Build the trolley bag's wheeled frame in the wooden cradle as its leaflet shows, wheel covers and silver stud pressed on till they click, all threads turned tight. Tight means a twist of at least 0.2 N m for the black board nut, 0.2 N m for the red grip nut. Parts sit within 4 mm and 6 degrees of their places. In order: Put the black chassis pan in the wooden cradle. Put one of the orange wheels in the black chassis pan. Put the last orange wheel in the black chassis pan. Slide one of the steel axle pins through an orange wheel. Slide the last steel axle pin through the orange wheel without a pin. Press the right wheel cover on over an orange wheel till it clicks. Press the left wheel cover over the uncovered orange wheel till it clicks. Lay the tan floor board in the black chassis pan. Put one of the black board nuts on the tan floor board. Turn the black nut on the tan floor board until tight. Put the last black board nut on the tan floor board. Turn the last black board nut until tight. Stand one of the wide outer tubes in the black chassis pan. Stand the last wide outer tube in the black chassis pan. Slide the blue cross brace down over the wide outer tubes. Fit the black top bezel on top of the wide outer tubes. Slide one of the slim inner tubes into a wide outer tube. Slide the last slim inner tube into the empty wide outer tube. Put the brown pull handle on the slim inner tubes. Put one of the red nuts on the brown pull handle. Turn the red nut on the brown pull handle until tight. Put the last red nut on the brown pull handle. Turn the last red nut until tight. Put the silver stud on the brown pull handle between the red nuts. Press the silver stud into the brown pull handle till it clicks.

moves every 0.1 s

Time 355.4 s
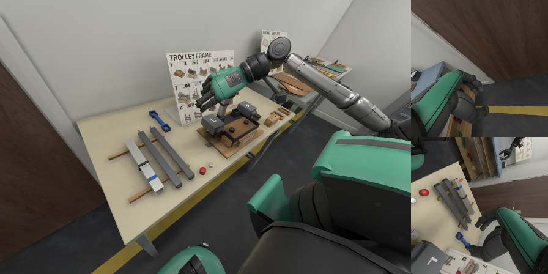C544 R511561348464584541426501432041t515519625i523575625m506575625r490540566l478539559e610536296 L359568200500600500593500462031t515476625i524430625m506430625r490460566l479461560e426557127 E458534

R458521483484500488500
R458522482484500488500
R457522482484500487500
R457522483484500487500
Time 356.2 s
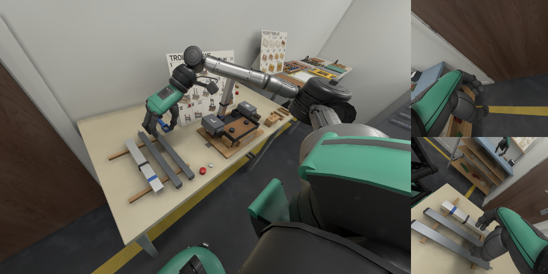C544 R477580332498600497426497433041t515519625i523575625m506575625r490540566l478539559e576534326 L359568200500600500593500462031t515476625i524430625m506430625r490460566l479461560e426557127 E458534

R457523486485500487500
R457521488486500487500
R460520490488500487500
R466516492491500488500
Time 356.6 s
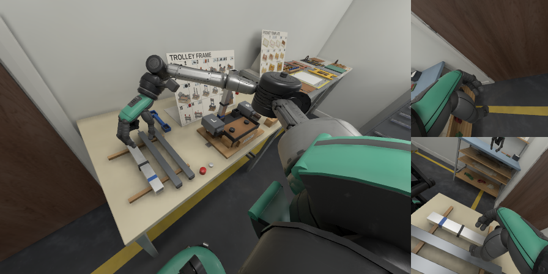C544 R461589326517596478425498434041t515519625i523575625m506575625r490540566l478539559e552537332 L359568200500600500593500462031t515476625i524430625m506430625r490460566l479461560e426557127 E458534

R475512494493500491500
R487506497496500495500
R496502499
hold
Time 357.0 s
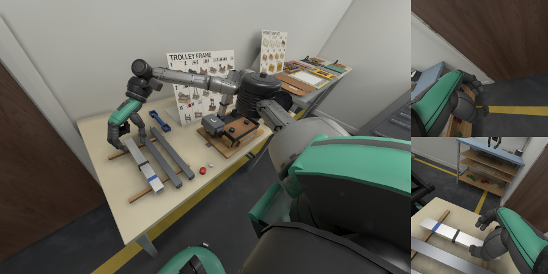C544 R456591325523593473425499434041t515519625i523575625m506575625r490540566l478539559e540539332 L359568200500600500593500462031t515476625i524430625m506430625r490460566l479461560e426557127 E458534

hold
hold
hold
R502509498
R505518496e505503500
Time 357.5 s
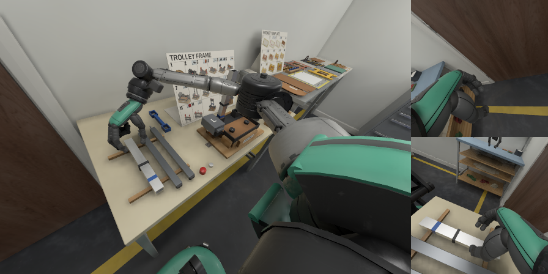C544 R456593324523594473425500434041t515519625i523575625m506575625r490540566l478539559e541539332 L359568200500600500593500462031t515476625i524430625m506430625r490460566l479461560e426557127 E458534

R506523494
R505520495501500501500
R504518495
R504514496
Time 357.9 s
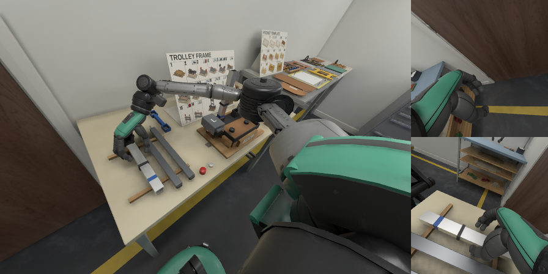C544 R458601322523594474425500434041t515519625i523575625m506575625r490540566l478539559e543542332 L359568200500600500593500462031t515476625i524430625m506430625r490460566l479461560e426557127 E458534

R503512497
R503511497
R502507498
hold
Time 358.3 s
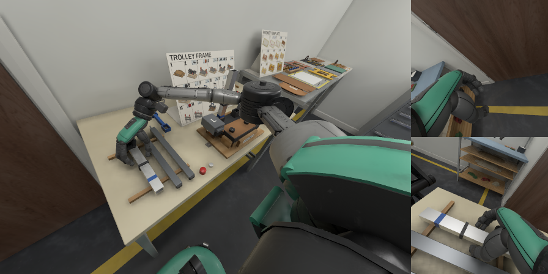C544 R459605321522594474425500434041t515519625i523575625m506575625r490540566l478539559e544544332 L359568200500600500593500462031t515476625i524430625m506430625r490460566l479461560e426557127 E458534

R500500500
Rt500506500i500495500m500494500
Rt500511500i500489500m500489500
Rt500506499i500498500m500497499
Rt501518495i499491498m500492497r500500498l501500498
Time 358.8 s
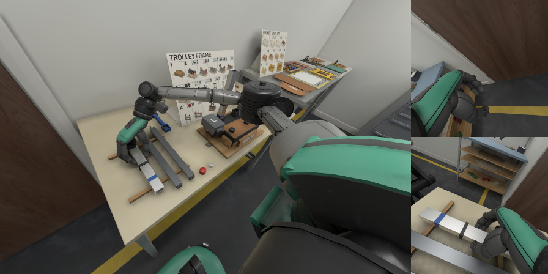C544 R459605321522594474425500434027t515527624i523568625m506568625r490540566l478539559e544544332 L359568200500600500593500462031t515476625i524430625m506430625r490460566l479461560e426557127 E458534

Rt503529489i498487496m499487494r500500497
Rt504534485i498482494m499481492l501500497
Rt504534485i498482494r500500497
Rt504534485i498480494m499481492r500500497l500500498
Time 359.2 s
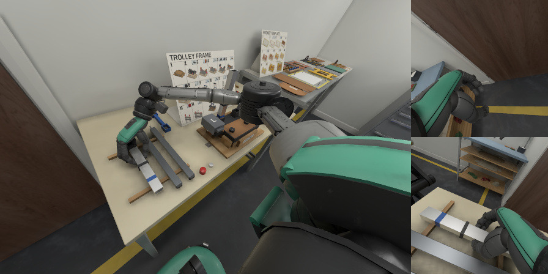C544 R459605321522594474425500434022t516530623i523567625m506567625r491540562l479540556e544544332 L359568200500600500593500462031t515476625i524430625m506430625r490460566l479461560e426557127 E458534

R500496500r500500497l500500498
R500492499t503531487i498483494m499483493r500500497l500500498
R500487500t503529489i499485495m499485494r500500497l500501498
R500484500t502526490i499487495m500487495l500501498
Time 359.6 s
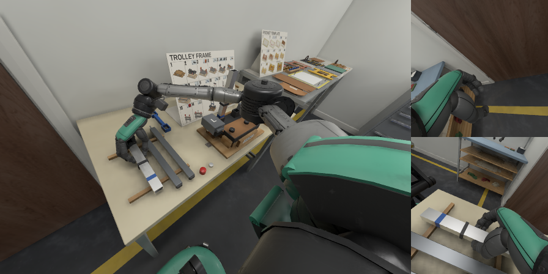C544 R459602321522594474425500434022t515529624i523566625m506566625r491540559l479540553e544543332 L359568200500600500593500462031t515476625i524430625m506430625r490460566l479461560e426557127 E458534

R500482500t502524491i499488496m500488495r499501498l500501498
R501481499t502522492i499489497m500489496e502490501
R501484500t502522493r500501499l500501499
R500491500t502521493r500501499l500501499
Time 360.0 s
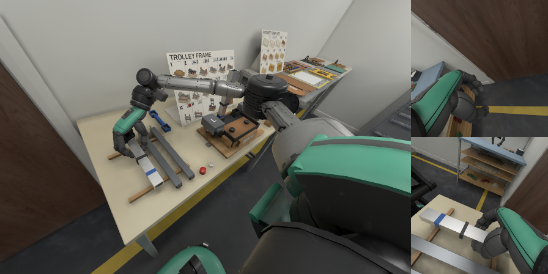C544 R459595321522594474425500434023t515529624i524566625m507566625r490541557l478541552e545539332 L359568199500600500593500462031t515476625i524430625m506430625r490460566l479461560e426557127 E458534

hold
Rt502521493i498490497m499490496r500502499
hold
R503498500t502522493i498489497m499489496
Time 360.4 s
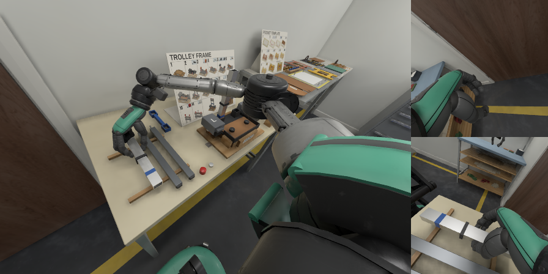C544 R459595321522594474425500434023t515529624i523566625m506566625r490543556l478542551e545539332 L359568199500600500593500462031t515476625i524430625m506430625r490460566l479461560e426557127 E458534

R513490501503501502500t502523492
R525480503507502504500i499488496m500488496
R537470504511503505500
R544466504513504505500
